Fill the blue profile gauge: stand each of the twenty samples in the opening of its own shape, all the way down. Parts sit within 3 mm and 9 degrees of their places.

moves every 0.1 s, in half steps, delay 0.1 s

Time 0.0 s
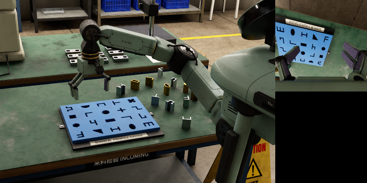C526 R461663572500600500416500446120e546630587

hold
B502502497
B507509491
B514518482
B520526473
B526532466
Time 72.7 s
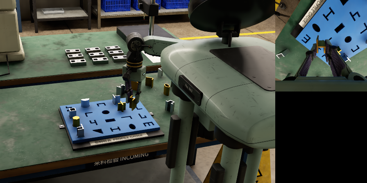C526 R498683605501600500407501537023e591637608

R370506483501430502500
R372522482501432502500
R380538484501436502500
R410554490501452502500
R441560494499468503500
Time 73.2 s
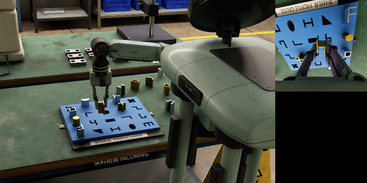C526 R466689600501600500403501477023e556641614

R470546499500482504500
R489526501
R499512503
hold
hold
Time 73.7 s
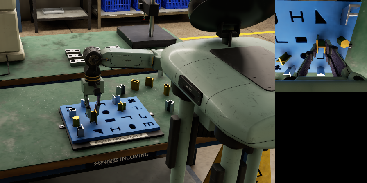C526 R460697600500600500406500466023e549646615

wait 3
R500502500502500499500
R500504500
R500506500
R501506502
R501508502
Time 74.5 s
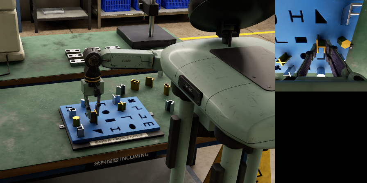C526 R460698600500600501406500466023e549647615

R500510500
R500510500
R499512503
R499512503
R499510503
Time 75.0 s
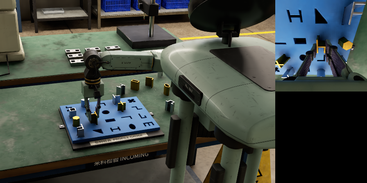C526 R460701600500600500406500466023e549648615

R499510503
R499508503
hold
hold
R500500500500500500500
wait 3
R500500500500500500510
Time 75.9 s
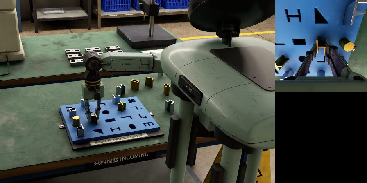C526 R460702600500600500406500466023e549649615

R499500503500500500509
hold
hold
hold
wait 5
R500488500
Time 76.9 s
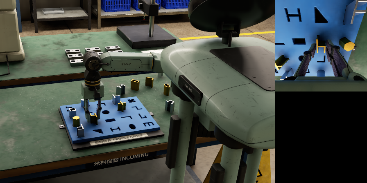C526 R460702600500600500406500466032e549649615

R502474499
R507458501502502499500
R521452501502504499518
R548466502500506500500
R580486502500508500500
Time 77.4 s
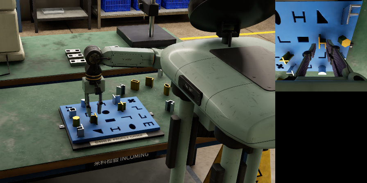C526 R462695600500600501405501467032e550645615

R606498505500512500500
R623500503497516499500
R632500505497518499500
R634500504499516498500
R634500504499516498500
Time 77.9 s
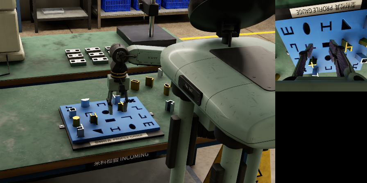C526 R489693601500600501402500479050e578645613

R632500505499516498500e637496442
R632500505499516498500e635484425
R637500505499518498500e633496413
R634500504497516499500e623516406
R630500504497516499500e609502393
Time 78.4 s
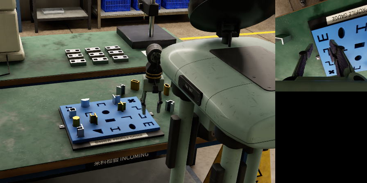C526 R525693602500600501400500494050e614645597

R628500505499516498500e597488381
R621500504499514498500e581496385
R596502503499512498500e557512413
R564506503499508498500
R535512503
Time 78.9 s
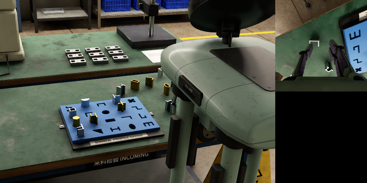C526 R556693603499600500400499507050e638647569

R512514501
R501510502
hold
R500502500
hold
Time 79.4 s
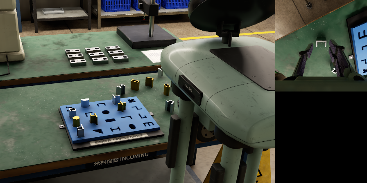C526 R560695604500600500400500508050e640649565

R500500500
hold
hold
R500506500500502500500
R499514498
R499526498
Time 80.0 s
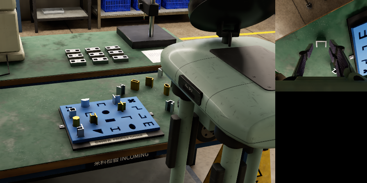C526 R560696603500600500400500509050e641649565

R499532498
R500532500
R500530500500500500492
R500522500
R500512500
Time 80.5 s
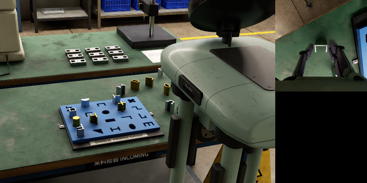C526 R560704603500600500400500509049e641653565

hold
hold
R500500500500500500483
hold
hold
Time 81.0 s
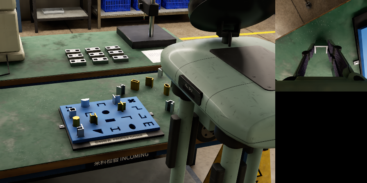C526 R560705603500600500400500509036e641654565

hold
hold
hold
hold
hold
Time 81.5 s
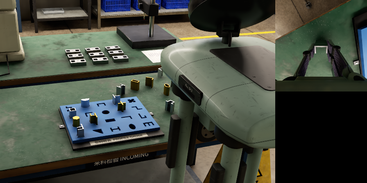C526 R560705603500600500400500509035e641654565

R498492501500502500500
R495478503500506500500
R479452508500516500500
R463430514500530500500
R439418522500548500500
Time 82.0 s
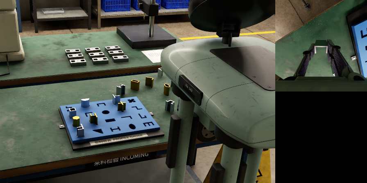C526 R557698604500600500401500517035e640651567

R422420528500562500500
R413444533500570500500
R414470534500572500500
R413488535501574502500e426456558
R412498534503574501500e428480561
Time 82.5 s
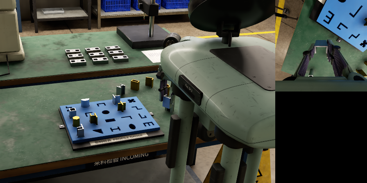C526 R536683612501600499427501569035e624631583

R413502533503572501500e427500564
R414502534503572501500e425504560
R414502534501574502500e423512557
R414502534501572502500e421512551
R412502534501574502500e418498542
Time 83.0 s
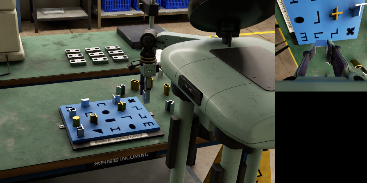C526 R514683621500600500485501599035e603629599

R413502533502574499500e416502538
R416502534502572499500e417512535
R413502535503574501500e413504528
R414502534503572501500e415492518
R413500533503572501500
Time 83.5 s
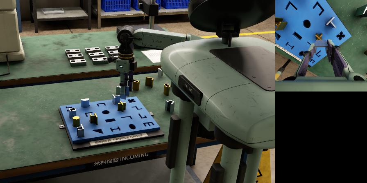C526 R491683630501600500549500587035e580630609

R414504534501574502500
R416510534501572502500
R428524530503560501500
R440542524503550501500
R465556515501532502500
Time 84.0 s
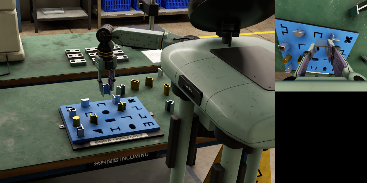C526 R469686637501600500590500544035e557629611

R484558508501516502500
R497544504
R500524500
R503510501
hold
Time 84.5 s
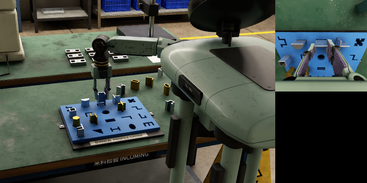C526 R466697639500600500594500533035e552634612

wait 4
R499502498
R499506498
R499508498
R501508497
R502508499
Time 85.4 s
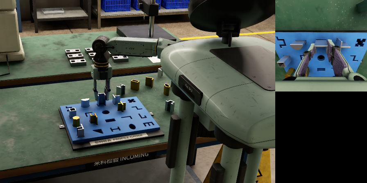C526 R466698639500600500594500534035e552635613

R500508500
R500508500
R500510500
R500510500
R500510500
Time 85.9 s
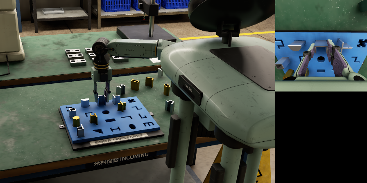C526 R466701639500600500594500534035e553636613

R500510500
R500508500
hold
hold
R500500500
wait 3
R500500500500500500510
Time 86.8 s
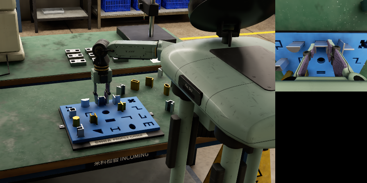C526 R466702639500600500594500534035e553637613

R500500500500500500509
hold
hold
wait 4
R500502500
hold
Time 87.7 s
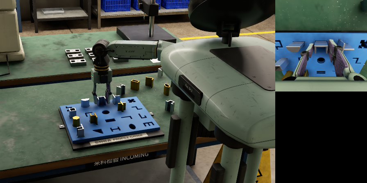C526 R466702639500600500594500534044e553637613

hold
hold
R500490500
R500476500
R501458502
R507450505499500498494
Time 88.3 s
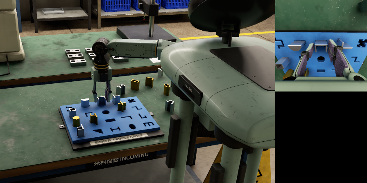C526 R466699639500600500594500534044e553636613

R525464514
R548486527500498500500
R575498543
R596498557500498500500
R609498561500496500500
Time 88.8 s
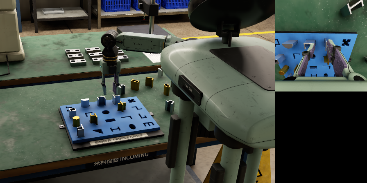C526 R478693646500600500594500535038e560632612

R610500563
R611502565
R611500565499498498500
R613500564499496498500
R613500564
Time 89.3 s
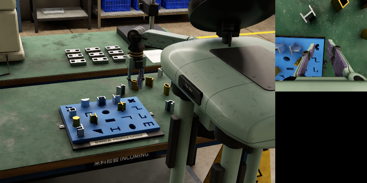C526 R507693662500600500593500537038e579633610

R613500564502498499500
R610500563502498499500
R605500561500498500500
R599500558500498500500
R573502542
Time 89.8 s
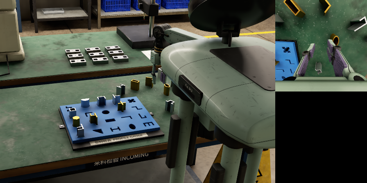C526 R535693679500600500592501539038e590636608

R553506529501498497500
R526512516
R507514505
R498510501
hold
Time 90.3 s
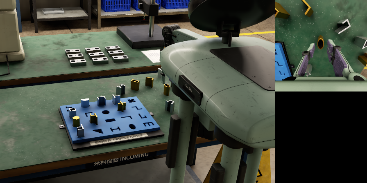C526 R545695684500600500592500540038e592639608

hold
hold
hold
R500506500
R499514498
R499526498500502500500
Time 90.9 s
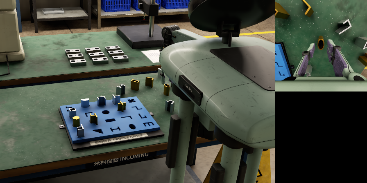C526 R545696684501600500592499540038e592639608

R500532500
R500534500
R499530498500500500492
R499520498
R500512500
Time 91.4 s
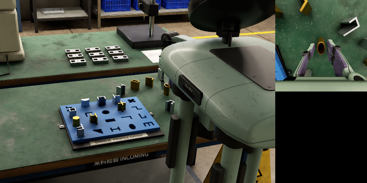C526 R545704684501600500592499539036e593642608

hold
hold
R500500500501500502483
hold
R500502500
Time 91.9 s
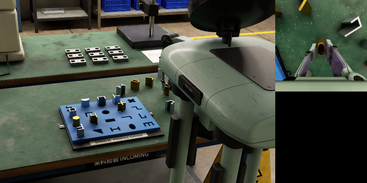C526 R545705684500600500592500539024e594643608

hold
hold
hold
hold
hold
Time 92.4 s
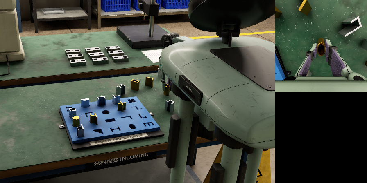C526 R545705684500600500592500539022e594643608

R499492498
R496480493
R489452474
R477428451500502500500
R465416426
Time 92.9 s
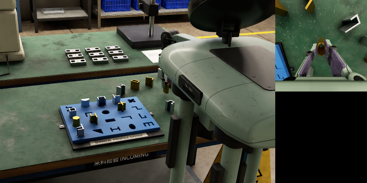C526 R543698680500600501592500539022e595640607

R454422405497502499500
R449444391497502499500
R447466386e527480478
R448486388498502501500e525504487
R448496388e516502492
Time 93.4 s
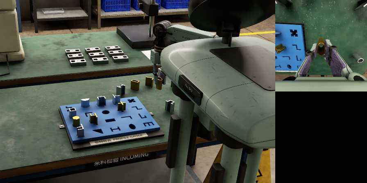C526 R531683654501600501593499538022e602628599

R447500386498502501500e507492492
R445500387498502501500e500510504
R446502388e494516510
R445502387496502502500e485500510
R446502384e475488508
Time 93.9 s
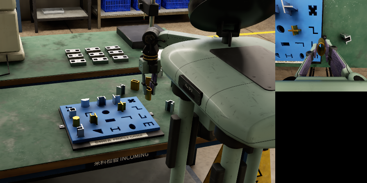C526 R517683625500600501593499536022e604630599

R447508386498502501500e467512523
R449526391498504501500e462524531
R453542403e456516529
R463552427
R475556450
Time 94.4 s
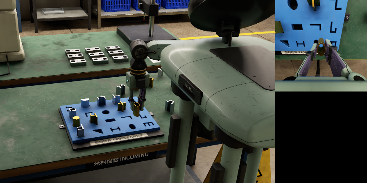C526 R504690597500600501594500534022e596631604

R488542477
R495524491
R499508498500500500500
hold
hold
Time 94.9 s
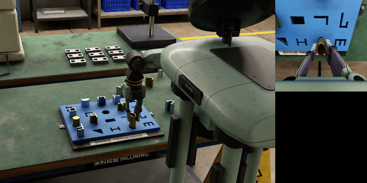C526 R502697593500600500594500534022e592633606

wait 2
R500500500
R499502498500502500500
R499504498
R499506498
R500508500
R500510500
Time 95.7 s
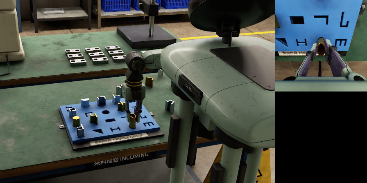C526 R502698593500600500594500533022e591633606

R500510500
R500510500
R500510500
R500508500
R500508500
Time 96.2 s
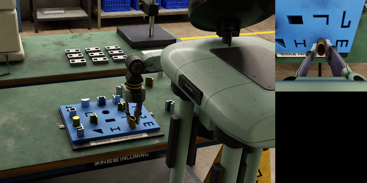C526 R502701593500600500594500533022e591634607

R500510500
R500508500
hold
R500502500
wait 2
R500502500500500500510
R500502500500500500509
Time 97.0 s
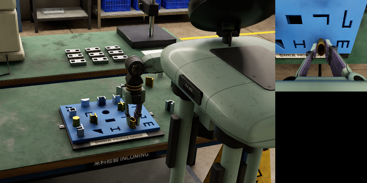C526 R502702593500600500594500533022e591635607

hold
hold
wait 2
R500488500
R500474500
R506458504
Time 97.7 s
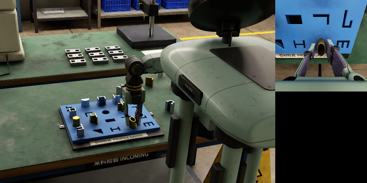C526 R502702593500600500594500533032e591634607

R513450509500500500514
R537464524500498500500
R560484539500494500500
R585498553499492498500e585530464
R600500561499492498500e591534454
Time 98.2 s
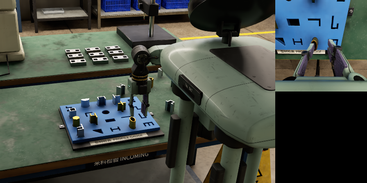C526 R509693597500600500594500535045e600632602

R608500567500492500500e595536445
R609500568500492500500e586532441
R609500570502492499500e573528441
R611500569501492497500e563528443
R609500568501492497500
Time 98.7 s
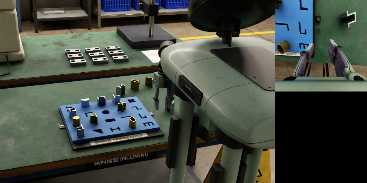C526 R537693615500600500591500542046e623642588

R609500568500492500500
R609500568500492500500
R609502570501492497500e528486457
R609500570501490497500e519476463
R609498570502490499500
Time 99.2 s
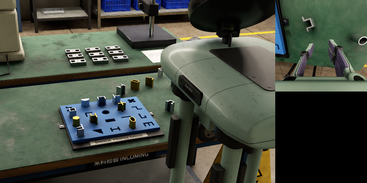C526 R565693632499600499588501548046e634646575

R605500566502492499500
R597502563502494499500
R574502548501494497500
R548506532
R522510518
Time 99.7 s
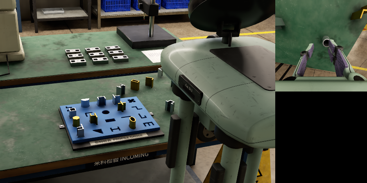C526 R591693648499600499584501555046e636646572

R508514507502500499500
R501510502
hold
hold
hold
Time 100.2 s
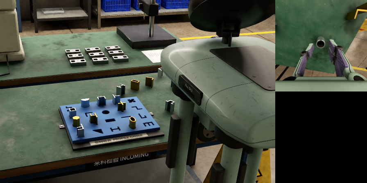C526 R594695651500600500583500555046e636647572

hold
R498508501
R497516499
R497526499
R499532498
R500534500
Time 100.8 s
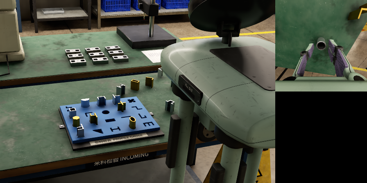C526 R594699651500600500583500555046e637648572

R500532500500500500492
R500522500
R500512500
hold
hold
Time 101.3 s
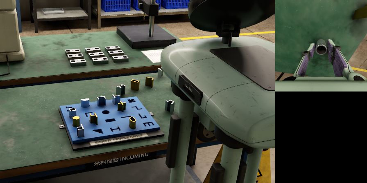C526 R594705651500600500583500555038e637651572

R500500500500500500483
hold
R500502500
hold
hold
